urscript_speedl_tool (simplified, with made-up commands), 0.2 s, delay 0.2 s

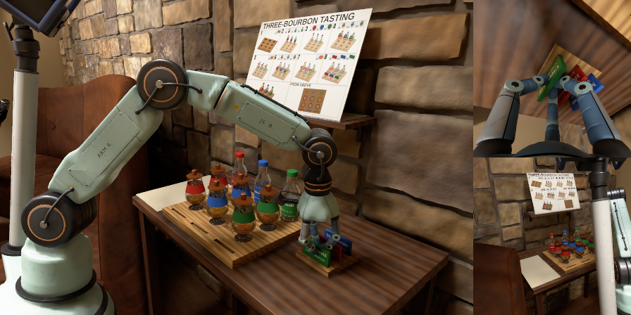R 192 436 692, 7 100 5, 81 -9 58, 4, tips 0 -14 146, 5 5 145, -7 5 144. Base. Camera 486, 0 29 96, 100 1 0

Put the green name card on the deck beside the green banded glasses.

speedl(in_tool([0.069, -0.134, -0.101, 0.00, 0.01, -0.07]), a=5)
rq_move(255)
set_thumb([0.000, 0.000, 0.000])
set_index([0.000, 0.000, 0.000])
set_middle([0.000, 0.000, 0.000])
set_base([0.000, 0.000, 0.00])
